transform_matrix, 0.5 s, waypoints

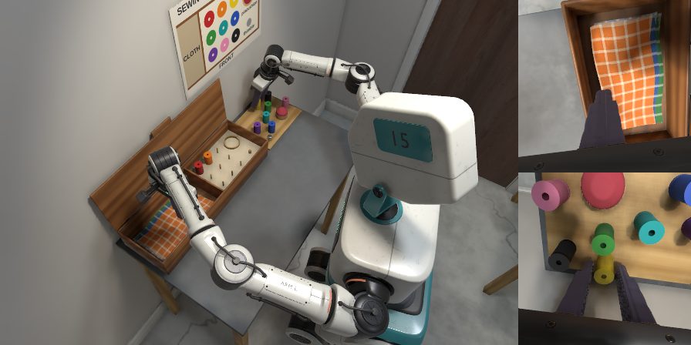R 573 -516 44, 25 -6 -97, 24 97 0, 35. L 591 95 131, 0 0 -100, 97 -24 0, 0. Base. Camera 200 529 1107, 19 -55 -81, -94 -34 1
right matrix: -0.939 0.236 0.251 0.573 0.228 0.972 -0.059 -0.516 -0.258 0.002 -0.966 0.044; gripper: 0.035
left matrix: 0.236 0.972 -0.002 0.591 0.972 -0.236 0.000 0.095 -0.001 -0.001 -1.000 0.131; gripper: 0.000
base: 0.000 0.000 0.000

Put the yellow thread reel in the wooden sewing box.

right matrix: -0.939 0.237 0.251 0.573 0.229 0.972 -0.060 -0.517 -0.258 0.001 -0.966 0.037; gripper: 0.032
left matrix: 0.236 0.972 -0.002 0.591 0.972 -0.236 0.000 0.095 -0.001 -0.002 -1.000 0.131
